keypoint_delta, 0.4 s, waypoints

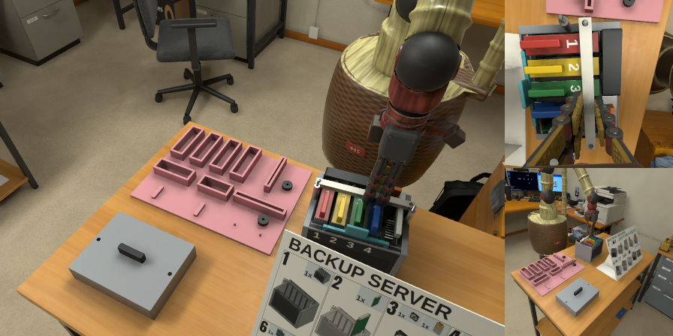R 250 553 471, 1 100 -1, 32 0 95, 15. Camera 737, 1 72 69, 100 -2 0

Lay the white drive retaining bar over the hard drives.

R500503499496500487506500515
